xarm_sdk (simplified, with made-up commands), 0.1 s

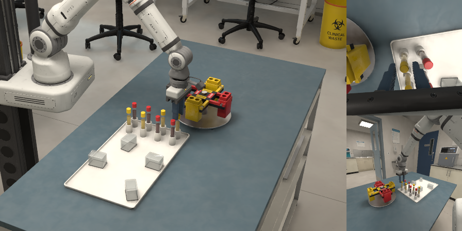R 600 -108 110, 0 0 -100, -26 -97 0, 31. Base. Camera 920 -1674 1093, -18 83 -53, 97 23 3
arm.set_servo_cartesian([599.8, -108.3, 109.8, 179.7, 0.0, -15.1])
arm.set_gripper_position(241)
base.move(0.0, 0.0, 0.0)

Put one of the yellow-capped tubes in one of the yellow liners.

arm.set_servo_cartesian([599.4, -107.6, 103.4, 179.7, -0.1, -15.1])
base.move(-0.1, 0.0, 0.0)
